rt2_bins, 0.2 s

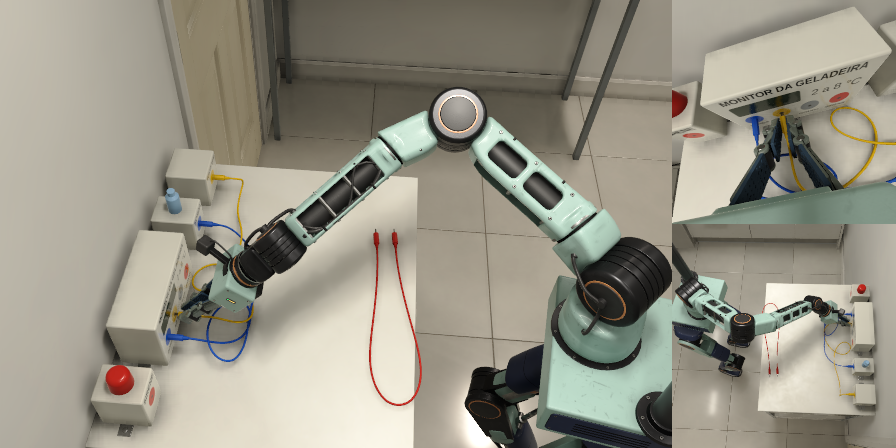R 742 102 66, 63 12 -77, 18 -98 0, 10. Base. Camera 295 728 1184, 17 -62 -77, -96 -27 1

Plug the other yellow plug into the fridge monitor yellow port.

0 128 128 128 128 128 128 255 128 128 128
